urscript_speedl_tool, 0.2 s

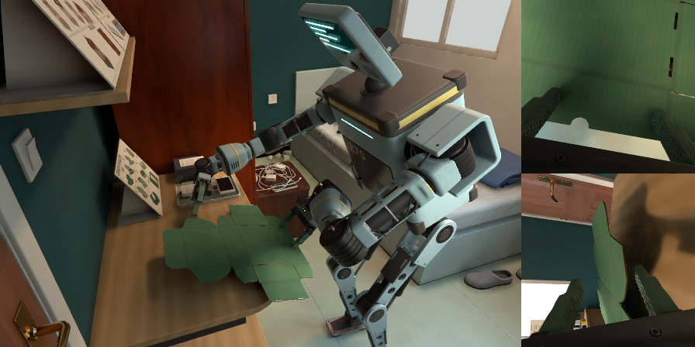R -248 665 961, 1 20 -98, -38 91 18, 62. L 76 759 906, -68 70 -21, -30 0 95, 110. Base. Camera 1517, -1 49 87, 100 3 0

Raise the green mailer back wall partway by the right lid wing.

speedl(in_tool([0.008, -0.016, 0.142, 0.00, 0.00, 0.00]), a=5) # right
rq_move(112) # right
speedl(in_tool([-0.001, 0.000, 0.002, 0.00, 0.00, 0.00]), a=5) # left
rq_move(0) # left
set_base([0.000, 0.000, 0.00])
